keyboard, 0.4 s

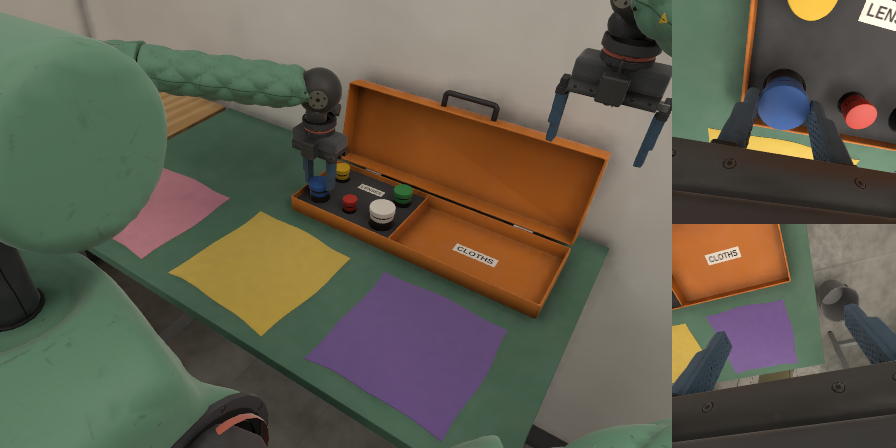R 373 374 652, 0 100 0, 82 0 -57, 110. L -28 645 952, 0 100 0, 82 0 -58, 46. Camera 714, 1 63 78, 100 -1 0

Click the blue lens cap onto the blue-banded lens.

L> f8 x10
